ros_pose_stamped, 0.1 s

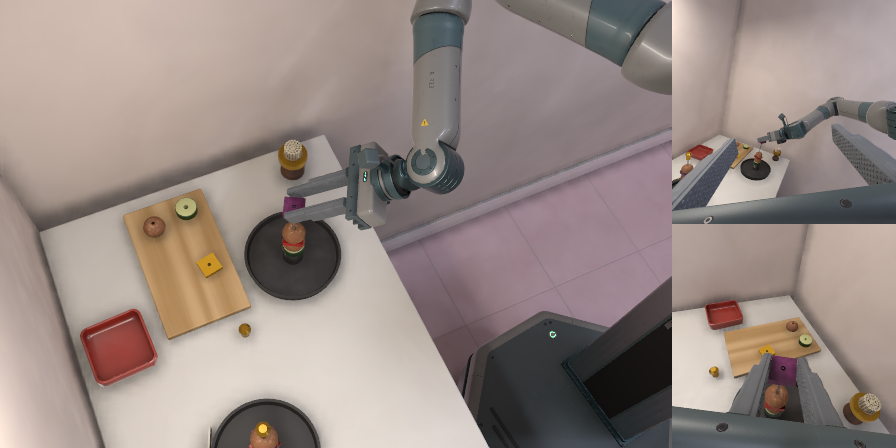R 564 -510 211, 66 -45 -60, -56 -83 0, 35. L 429 95 524, 12 -99 -7, -91 -14 38, 128. Camera 859 -3 1285, -28 -37 -89, -86 50 6
right_pose: {position: {x: 0.5638, y: -0.5095, z: 0.2114}, orientation: {x: 0.855, y: -0.263, z: 0.426, w: 0.133}}
right_gripper: {position: 0.0345}
left_pose: {position: {x: 0.4287, y: 0.0951, z: 0.5243}, orientation: {x: 0.632, y: -0.369, z: 0.414, w: 0.541}}
left_gripper: {position: 0.1280}

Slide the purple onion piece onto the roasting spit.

right_pose: {position: {x: 0.5643, y: -0.5094, z: 0.1702}, orientation: {x: 0.855, y: -0.262, z: 0.426, w: 0.133}}
right_gripper: {position: 0.0324}
left_pose: {position: {x: 0.4286, y: 0.0950, z: 0.5242}, orientation: {x: 0.632, y: -0.369, z: 0.414, w: 0.541}}
